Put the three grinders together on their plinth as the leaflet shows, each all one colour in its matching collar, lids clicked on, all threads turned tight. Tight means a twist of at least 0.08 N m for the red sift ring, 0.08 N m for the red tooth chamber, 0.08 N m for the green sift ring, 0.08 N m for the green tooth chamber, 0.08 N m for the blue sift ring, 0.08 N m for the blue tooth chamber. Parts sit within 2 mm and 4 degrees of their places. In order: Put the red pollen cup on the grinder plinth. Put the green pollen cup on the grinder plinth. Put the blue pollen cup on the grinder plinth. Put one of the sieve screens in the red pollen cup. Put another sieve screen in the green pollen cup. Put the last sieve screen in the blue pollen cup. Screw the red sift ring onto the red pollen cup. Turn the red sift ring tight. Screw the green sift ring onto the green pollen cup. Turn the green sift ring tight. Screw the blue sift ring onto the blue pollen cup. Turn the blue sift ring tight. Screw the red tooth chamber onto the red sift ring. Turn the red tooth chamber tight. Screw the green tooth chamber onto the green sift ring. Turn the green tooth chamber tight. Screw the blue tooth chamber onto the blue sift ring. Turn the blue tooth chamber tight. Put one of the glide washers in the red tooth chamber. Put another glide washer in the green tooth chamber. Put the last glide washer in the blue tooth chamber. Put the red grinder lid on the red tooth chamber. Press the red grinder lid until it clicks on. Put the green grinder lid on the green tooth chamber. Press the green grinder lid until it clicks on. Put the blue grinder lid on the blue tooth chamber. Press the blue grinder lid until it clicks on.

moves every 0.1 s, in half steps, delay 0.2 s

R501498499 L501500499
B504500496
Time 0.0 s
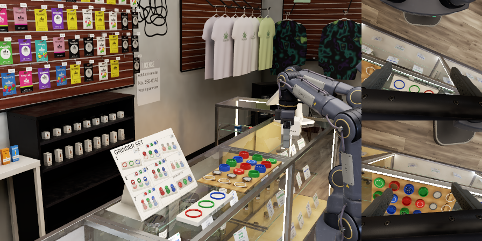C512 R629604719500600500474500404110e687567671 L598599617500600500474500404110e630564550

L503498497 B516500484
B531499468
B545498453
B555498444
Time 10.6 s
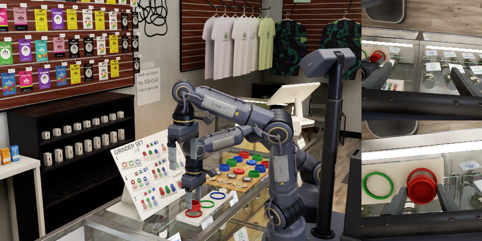C512 R512663621500600500445500417055e579597662 L502599562500600500444500417110e575568559

R504516502
R504516502
R503514499
R502512501
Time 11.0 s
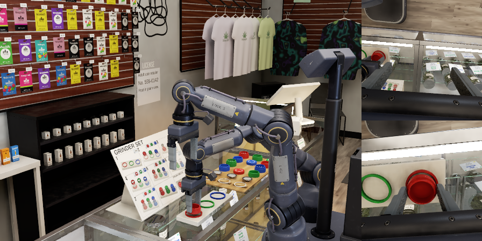C512 R512667621500600500445500417055e579598662 L502599562500600500444500417110e575568559

R504510502
R504504502
hold
hold
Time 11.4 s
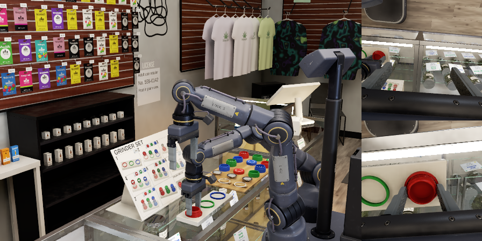C512 R512669621500600500445500417055e578599662 L502599562500600500444500417110e575568559

R504500502500500500513
hold
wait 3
R503498499
hold
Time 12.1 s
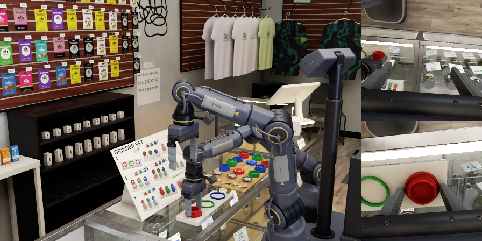C512 R512670621500600500445500417068e578599662 L502599562500600500444500417110e575568559

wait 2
R502490501e497504505
R502478501
R504464502
R507458504
R517468520
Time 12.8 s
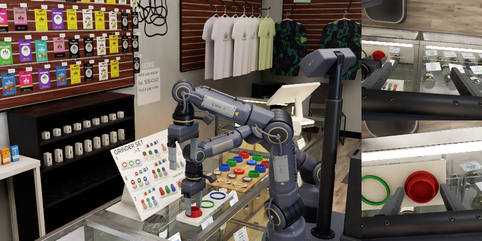C512 R512668621500600500445500417068e578599663 L502599562500600500444500417110e575568559

R533486541
R553494573
R573496596
R584498611
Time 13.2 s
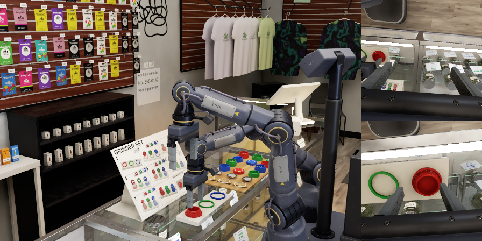C512 R515662625500600500445500417068e581594666 L502599562500600500444500417110e575568559

R584498613
R584498615e582460583
R584500613e585466576
R586500614e591470565
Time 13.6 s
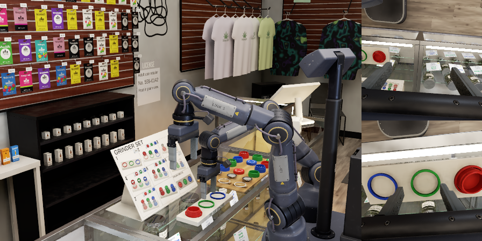C512 R530662646499600500445500417068e596582684 L502599562500600500444500417110e575568559

R586498614
R584500615
R584502615
R585504616
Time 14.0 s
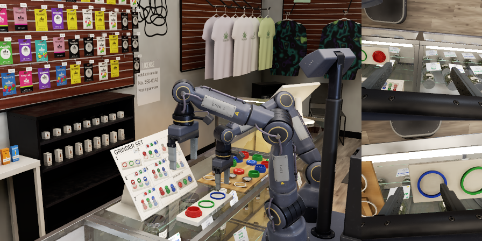C512 R547662669500600500445500417068e615576698 L502599562500600500444500417110e575568559

R586504614
R584504613
R583504612
R583504612
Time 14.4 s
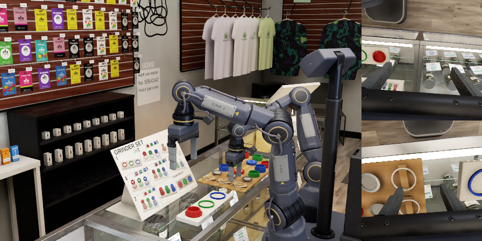C512 R564663693500600500445500417068e635572703 L502599562500600500444500417110e575568559

R584504613
R579502606
R568502592
R549500564
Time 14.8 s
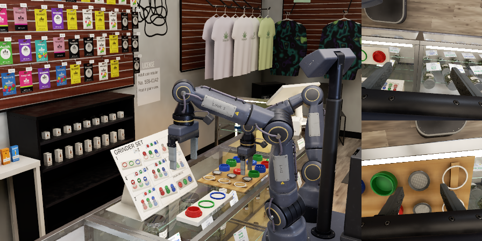C512 R581664717500600500445500417068e650570701 L502599562500600500444500417110e575568559

R528500534
R512498512
hold
hold
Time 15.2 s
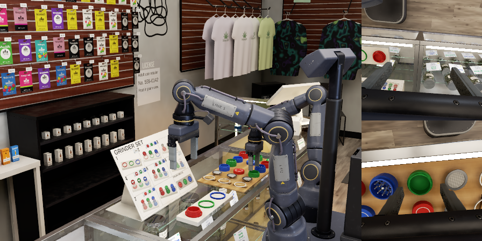C512 R591664730500600500445500417068e654570700 L502599562500600500444500417110e575568559

hold
hold
R501500498
R499500497
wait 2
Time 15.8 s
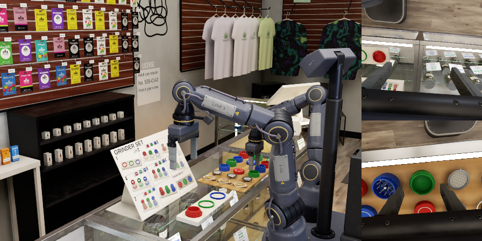C512 R591664731500600500445500417068e654570700 L502599562500600500444500417110e575568559

hold
R503508499
R504520500
R504528500
R503530499
